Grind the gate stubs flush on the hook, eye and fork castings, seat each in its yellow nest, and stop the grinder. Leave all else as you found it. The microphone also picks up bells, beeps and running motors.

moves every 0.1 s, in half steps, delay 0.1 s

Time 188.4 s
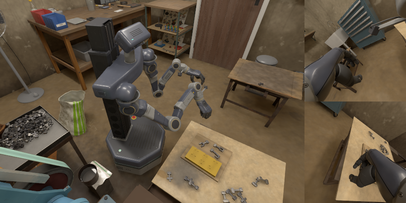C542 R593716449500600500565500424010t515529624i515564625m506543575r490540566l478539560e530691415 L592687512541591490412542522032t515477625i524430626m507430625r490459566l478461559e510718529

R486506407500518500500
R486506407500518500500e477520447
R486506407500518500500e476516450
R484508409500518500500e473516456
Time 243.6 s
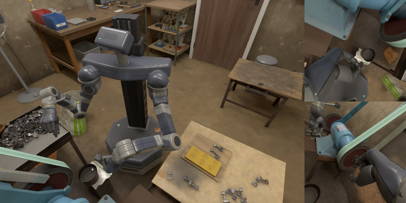C542 R372674385514589456526454415010t515529625i515565626m506544574r490540566l479539560e366709461 L441690355443549565504422563005t515457622i523437626m507437625r491460559l479462554e526686377

hold
hold
R500500502
hold
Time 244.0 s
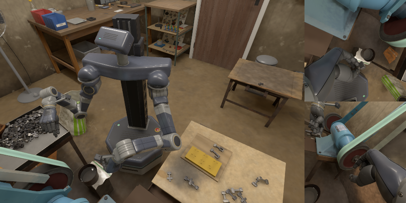C542 R372674385514588456526453416010t515529625i515565626m506544574r490540566l479539560e367709461 L441690355443549565504422563005t515457622i523437626m507437625r491460559l479462554e526686377

hold
hold
B500500501
B500500506
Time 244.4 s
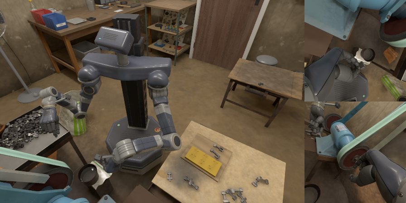C542 R372674385514588456526453416010t515529625i515565626m506544574r490540566l479539560e367709461 L441690355443549565504422563005t515457622i523437626m507437625r491460559l479462554e526686377

B500500514
B500500523
B500500531
B500500539
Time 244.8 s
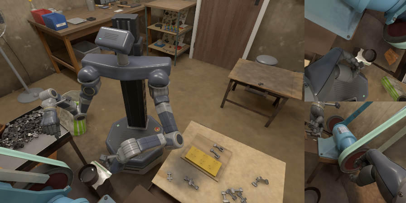C542 R376674380517588456531453417010t515529625i515565626m506544574r490540566l479539560e367709457 L447690355439549562501422563005t515457622i523437626m507437625r491460559l479462554e529686380

B500500546
B500500553
B500500559
B500500564
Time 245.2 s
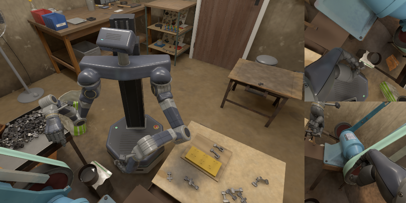C542 R390674369523588459542453422010t515529625i515565626m506544574r490540566l479539560e370709444 L463690353431549553492422562005t515457622i523437626m507437625r491460559l479462554e541686390

B500500569
B500500573
B500500577
B500500579
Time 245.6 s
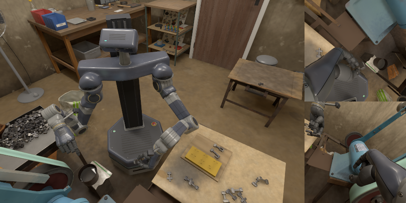C542 R413674356531589465558453433010t515529625i515565626m506544574r490540566l479539560e376709426 L488690356421549537479422559005t515457622i523437626m507437625r491460559l479462554e555686408

B500500581
B500500582
B500500583
B500500582
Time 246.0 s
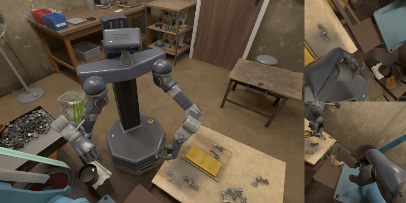C542 R438674348538589473571453447010t515529625i515565626m506544574r490540566l479539560e389709406 L511690364415549519467422553005t515457622i523437626m507437625r491460559l479462554e567686432

B500500580
B500500578
B500500575
B500500571
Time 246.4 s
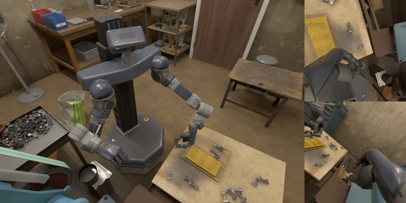C542 R471674346544589484583453468010t515529625i515565626m506544574r490540566l479539560e406709390 L537690382413549495453422542005t515457622i523437626m507437625r491460559l479462554e572686459

B500500566
B500500561
B500500555
B500500549
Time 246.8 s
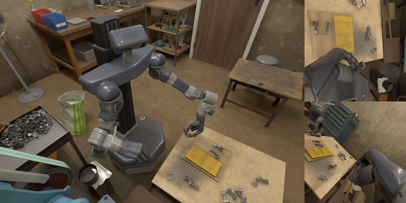C542 R495674350546589493587453485010t515529625i515565626m506544574r490540566l479539560e423709381 L552690398416549478446422532005t515457622i523437626m507437625r491460559l479462554e572686481

B500500542
B500500534
B500500526
B500500518
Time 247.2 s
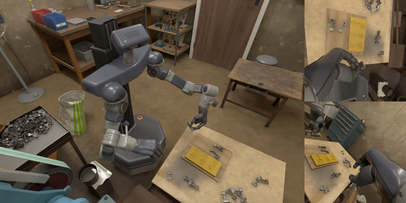C542 R509674355546589498588453496010t515529625i515565626m506544574r490540566l479539560e435709376 L560690409419549468443422526005t515457622i523437626m507437625r491460559l479462554e569686496

B500500510
hold
hold
hold
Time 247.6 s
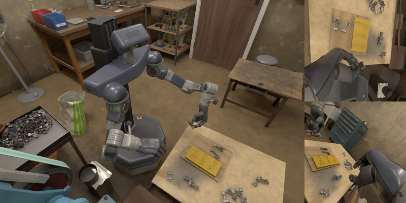C542 R512674356547589500588453498010t515529625i515565626m506544574r490540566l479539560e438709375 L562690412420549466442422524005t515457622i523437626m507437625r491460559l479462554e568686500

hold
L504504499495512493500
L508512498487526486500
L510514498485532485500
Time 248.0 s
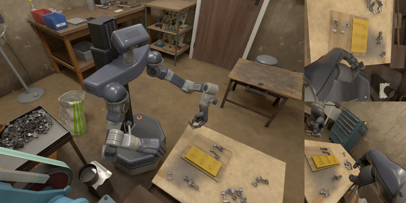C542 R512674356547588500588453498010t515529625i515565626m506544574r490540566l479539560e438709375 L562691412420551470441425530005t515457622i523437626m507437625r491460559l479462554e568686499

L510514498485530485500
L508514498484530483500
L508514498484530483500
L508514498486530482500
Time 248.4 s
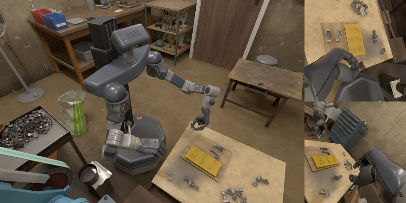C542 R511674356547588500588453498010t515529625i515565626m506544574r490540566l479539560e438709375 L564694412421558483442437552005t515457622i523437626m507437625r491460559l479462554e568686499

L508514498487530484500
L508514498485530485500
L508514498484530483500
L508514498484530483500
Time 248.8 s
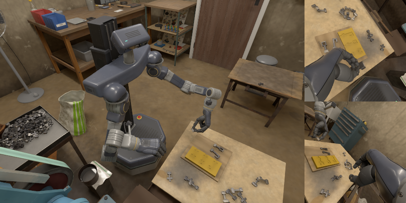C542 R512674356547588500588453498010t515529625i515565626m506544574r490540566l479539560e438709375 L566698411425565493448449569005t515457622i523437626m507437625r491460559l479462554e567687499

L506512499485530485500e502496502
L506512499487530484500
L508512500486530482500
L508514498484530483500
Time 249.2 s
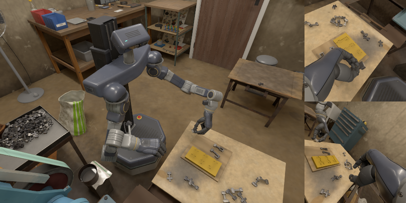C542 R512674356547588500588453498010t515529625i515565626m506544574r490540566l479539560e438709375 L568702411434575503463464586005t515457622i523437626m507437625r491460559l479462554e568686499

L506514501485530485500
L506514501485530485500
L508514498485530485500
L506514499485530485500
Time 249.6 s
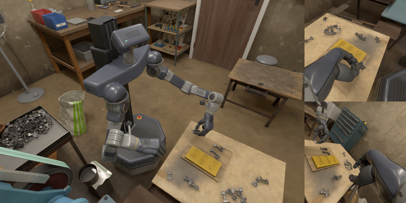C542 R512674356547588500588453498010t515529625i515565626m506544574r490540566l479539560e438709375 L571705411445583508480478596005t515457622i523437626m507437625r491460559l479462554e567687499

L506512501486530482500
L506512501486530482500
L506514501485530485500
L506514501485530485500
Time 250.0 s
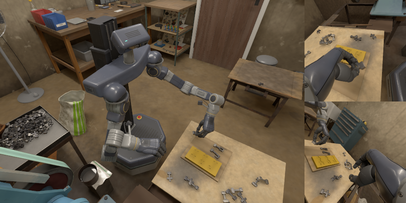C542 R511674356547588500588453498010t515529625i515565626m506544574r490540566l479539560e438709375 L573709411458590510501490599005t515457622i523437626m507437625r491460559l479462554e567687498

L506514501484530483500
L506514501484532483500
L506514501487532484500e502496500
L506514501487530484500e504496499
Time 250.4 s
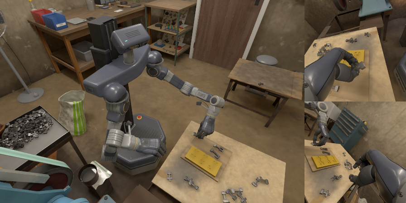C542 R511674356547588500588453498010t515529625i515565626m506544574r490540566l479539560e438709375 L575713411471596507524499597005t515457622i523437626m507437625r491460559l479462554e566688497

L507514503485530485500
L507514503485530485500
L505514503484530483500
L505514503484530483500
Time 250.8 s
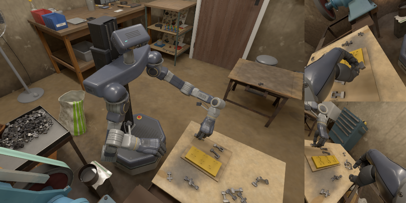C542 R512674356547588500588453498010t515529625i515565626m506544574r490540566l479539560e438709375 L577716410484599502545505589005t515457622i523437626m507437625r491460559l479462554e566688497

L505518503487528484500
L504528501492522489500
L504540501495514493500
L502550502
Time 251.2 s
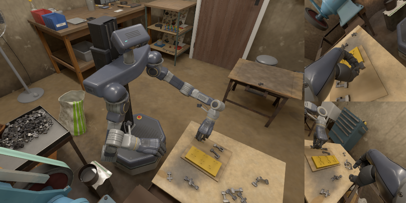C542 R511674356547588500588453498010t515529625i515565626m506544574r490540566l479539560e438709375 L578722410494600496562507578005t515457622i523437626m507437625r491460559l479462554e566689497

L500554502
L498542502e492508502
L498526500
L500516500
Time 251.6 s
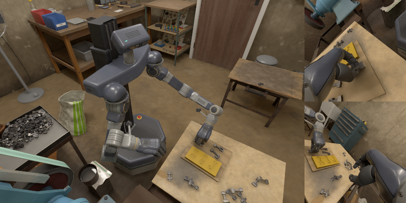C542 R512674356547588500588453498010t515529625i515565626m506544574r490540566l479539560e438709375 L578732411495600495563507577005t515457622i523437626m507437625r491460559l479462554e563692497

L498514500
hold
L500500502
hold
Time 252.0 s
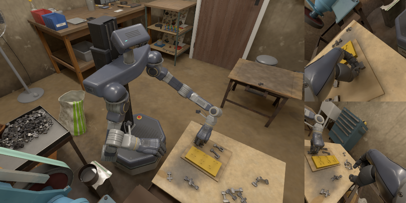C542 R512674356547588500588453498010t515529625i515565626m506544574r490540566l479539560e438709376 L578735410495600495563507578005t515457622i523437626m507437625r491460559l479462554e562693497

hold
hold
hold
hold
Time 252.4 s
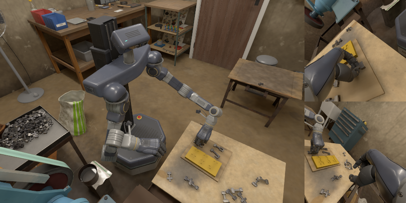C542 R512674356547588500588453498010t515529625i515565626m506544574r490540566l479539560e438709376 L579735410495600495563507578005t515457622i523437626m507437625r491460559l479462554e562693497

hold
L500498502
hold
hold
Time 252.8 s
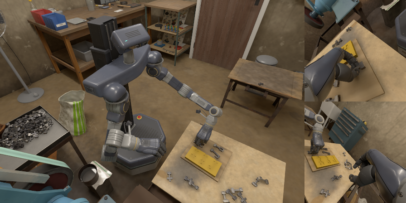C542 R512674356547588500588453498010t515529625i515565626m506544574r490540566l479539560e438709376 L579735411495600495563507578005t515457622i523437626m507437625r491460559l479462554e563693497

hold
Lt498514502i500501500m501495499
Lt499514502i500501500
Lt500514501i500499500m501495499
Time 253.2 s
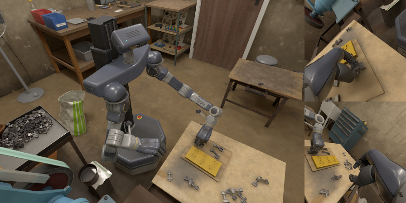C542 R512674356547588500588453498010t515529625i515565626m506544574r490540566l479539560e438709376 L579735411495600495563507578010t514462623i522438626m508436624r491460559l479462554e563693497

Lt499513501m501494500
Lt499505500m501493500
Lt499500500m500491501
Lm499490502
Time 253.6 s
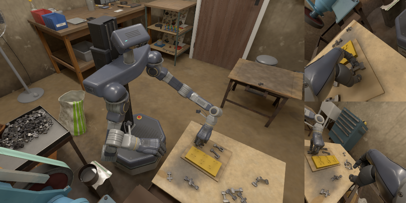C542 R512674356547588500588453498010t515529625i515565626m506544574r490540566l479539560e438709376 L579735411495600495563507578028t513475624i522436626m509428624r491460559l479462554e563693497

Lt500498500m500490502
Lm501491500
hold
Lm501498499
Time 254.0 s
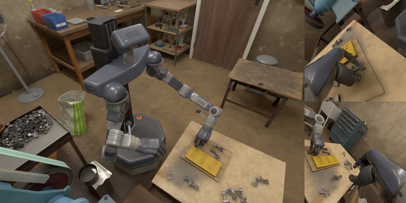C542 R511674356547588500588453498010t515529625i515565626m506544574r490540566l479539560e438709376 L579735410495600495563507578032t513473624i522437626m509416625r491460559l479462554e563693497

hold
R501500504 Lm500501500
R527516521497488505500 L500494500
R559536541494476513500 L500486500
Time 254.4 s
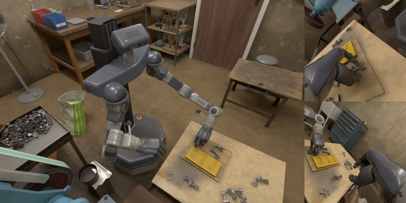C542 R512674356547588500588453498010t515529625i515565626m506544574r490540566l479539560e438709376 L579735410495600495563507578032t513473624i522437626m510415625r491460559l479462554e563693497

R576546554493470516500 L500464502
R579548558491468516500 L501442504t500498500m499499500
R579548558491466516500 L507444507496490501500t500497500m497499500
R580548556491468516500e540482466 L517460513492478500500t500497500m496499500
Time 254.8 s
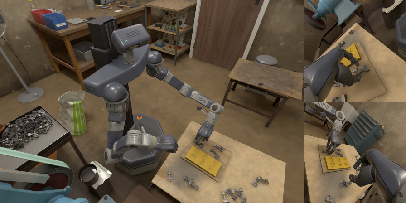C542 R528685368534594504591466522010t515529625i515565626m506544574r490540566l479539560e445709373 L579726411495600495562507578031t513472624i522437626m509415625r491460559l479462554e564691497

R581548558491468516500e546480464 L524474518490470500500t500497500
R579548558493468516500e556478465 L528480519490468500500m498500500
R579548558493468516500e565474469 L530484519490466500500
R581550558491468514500e572470472 L528482519490464500500
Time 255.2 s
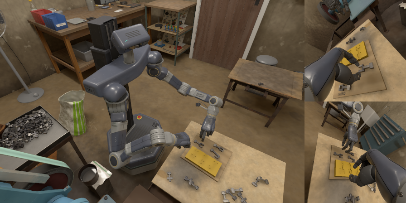C542 R543695379522597506587477543010t515529625i515565626m506544574r490540566l479539560e455705365 L584721413497599488546513588028t514469624i522437626m505415625r491460559l479462554e562694504

R581550558491468514500 L529482521490464500500
R581550558493468516500 L529484521490466500500e480518532
R579548558493468516500 L528484519490466500500
R578550556492468514500 L528484519490466500500
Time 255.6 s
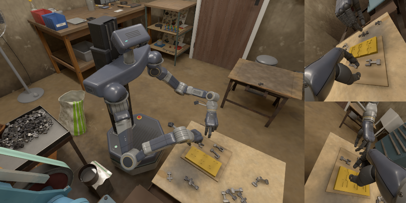C542 R562708393507600503574493567010t515529625i515565626m506544574r490540566l479539560e473697360 L591717418502598479518521596028t514468624i522437626m505415625r491460559l479462554e558698511

R563552549494476509500 L528484519490466500500
R545552540497486505500 L528484519490464500500
R530554531 L526484517490464500500
R523554526 L526484517489466498500
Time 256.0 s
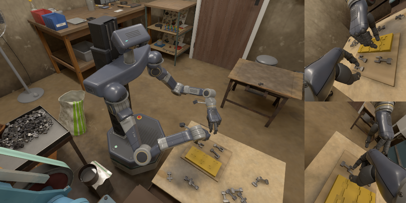C542 R574719403499600500563500578010t515529625i515565626m506544574r490540566l479539560e489692363 L598713422508596472492528596028t514468624i522437626m505415625r491460559l479462554e552703515

R513538516 L528482519489466498500
L528482519490464500500
L528484517490464500500
R498498500 L528484517490466500500
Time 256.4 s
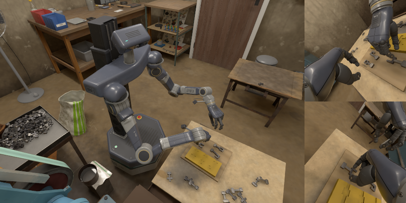C542 R576726405500600500563500577010t515529625i515565626m506544574r490540566l479539560e490694366 L605710425516593468467536588028t514468624i522437626m505415625r491460559l479462554e546707517

L528484517490466500500
L526484517489466498500e483510497
L516488511494478499500
L505494505498492498500
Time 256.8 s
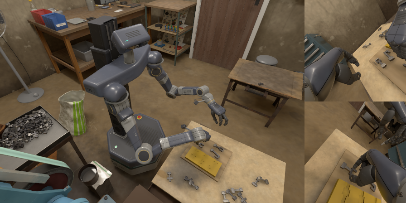C542 R576726405500600500563500577010t515529625i515565626m506544574r490540566l479539560e490694366 L611707429524591466447542574028t514468624i522437626m505415625r491460559l479462554e542710516

hold
hold
L498500500500500500500
hold
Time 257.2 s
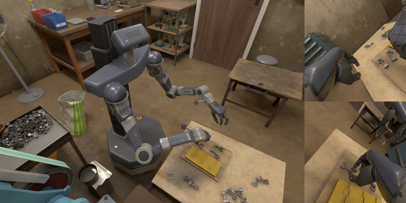C542 R576726405500600500563500577010t515529625i515565626m506544574r490540566l479539560e490694366 L612706429525590466446543573028t514468624i522437626m505415625r491460559l479462554e541710516

R501502504500502500500
R505514515500508500500
R509524523500514500500
R505524517500510500500e499506506
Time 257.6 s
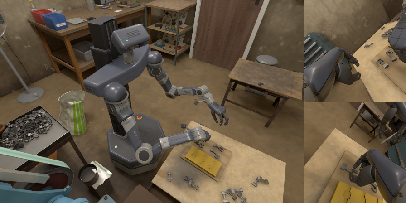C542 R577728407500600500566500575010t515529625i515565626m506544574r490540566l479539560e490695367 L611706429525591466446542573028t514468624i522437626m505415625r491460559l479462554e541710516

R501522506
R500520500
R498516500
R498512500
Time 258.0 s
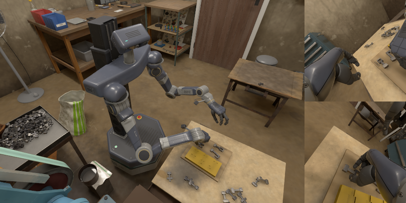C542 R578733409500600500569500573010t515529625i515565626m506544574r490540566l479539560e490696368 L611706429525591466446542573028t514468624i522437626m505415625r491460559l479462554e541710516

R498510500
hold
R500500500
hold
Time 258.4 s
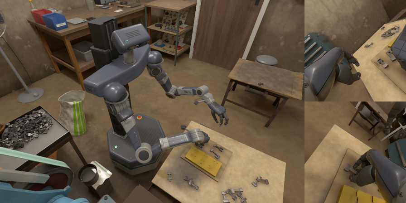C542 R578735409500600500569500573010t515529625i515565626m506544574r490540566l479539560e489697369 L611707429525591466446542573028t514468624i522437626m505415625r491460559l479462554e541710516

hold
hold
hold
Rt500506500i501493500
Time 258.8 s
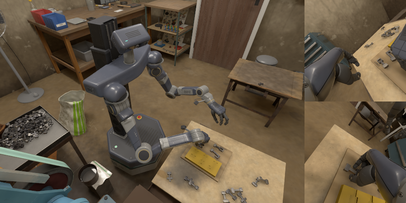C542 R578735409500600500569500573010t515529625i515565626m506544574r490540566l479539560e489697369 L611707429525591466446542573028t514468624i522437626m505415625r491460559l479462554e541710516

hold
Rt500506499i501493499
Rt500506499i501493499
Rt500505500i500498500
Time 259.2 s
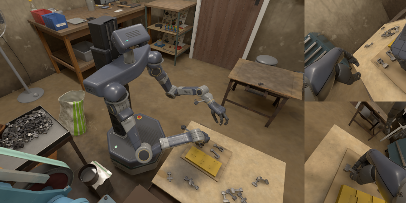C542 R578735409500600500569500573002t515535625i516559626m506544574r490540566l479539560e489697369 L611707429525591466446542573028t514468624i522437626m505415625r491460559l479462554e541710516

Rt500502499i500497499
Rt501508497i501490496m500500498r500500498l500500498
Rt502514494i503484493m500500497r500500497l501500497
Rt502517494i503484494m500500497
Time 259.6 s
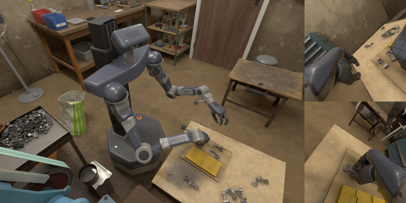C542 R578735409500600500569500573000t515536624i516557625m506544573r490540565l478539558e489697369 L611707429525591466446542573028t514468624i522437626m505415625r491460559l479462554e541710516

R498498500t502517494m500500497r500500497l501501497
Rm500500497r500500497
Ri502484494m500500497l500500498
Rm500500497r500501497l500500498
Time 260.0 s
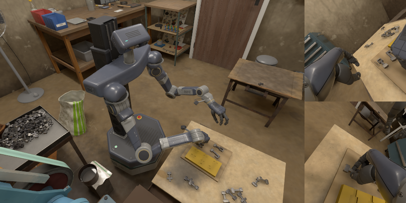C542 R578735409500600500569500573000t515537624i517557625m506544570r490540562l479540555e489697369 L611706429525591466446542573028t514468624i522437626m505415625r491460559l479462554e541710516

Rl501498500
hold
hold
Rl501500500
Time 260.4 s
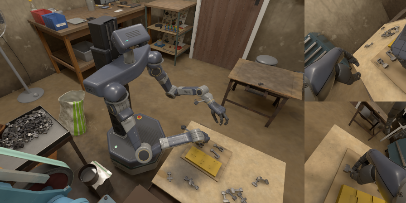C542 R578735409500600500569500573000t515537624i516556625m506544567r490541559l479538554e489697369 L611706429525591466446542573028t514468624i522437626m505415625r491460559l479462554e541710516

hold
hold
hold
hold
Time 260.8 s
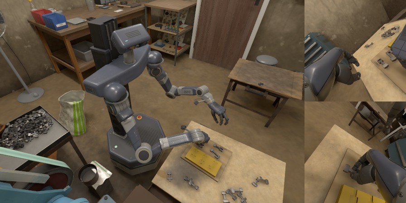C542 R578735409500600500569500573000t515537624i516556625m506544567r490541559l480538554e489697369 L611707429525591466446542573028t514468624i522437626m505415625r491460559l479462554e541710516

hold
hold
hold
hold
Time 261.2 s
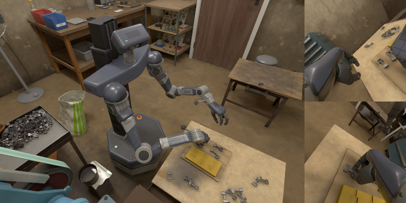C542 R578735409500600500569500573000t515537624i516556625m506544567r490541559l480538554e489697369 L611707429525591466446542573028t514468624i522437626m505415625r491460559l479462554e541710516

R498476498 Lt501506500i501496499m502508500r499499507l500499505
R497456496500502500500 Lm502512500
R496458493500512500500 Lm501512500
R494474489500524500500 Lt501501500
